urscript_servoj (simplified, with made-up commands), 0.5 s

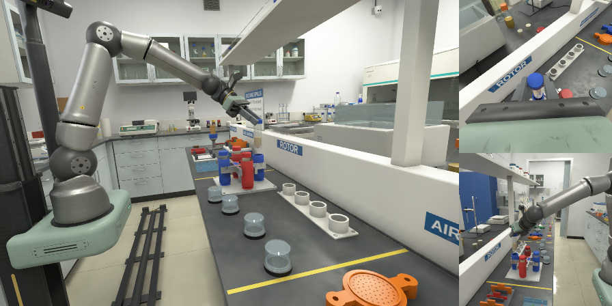R joints -37 16 -23 103 -56 44 94, 620 31 230, 60 -50 -62, -66 -75 -2, 32. Torso joints 446. Camera 342 -735 283, 22 96 -20, 97 -23 -5
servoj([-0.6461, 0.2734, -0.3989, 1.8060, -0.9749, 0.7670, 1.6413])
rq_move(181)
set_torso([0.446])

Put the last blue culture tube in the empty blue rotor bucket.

servoj([-0.6695, 0.2894, -0.4098, 1.8369, -1.0476, 0.7463, 1.7100])
rq_move(205)
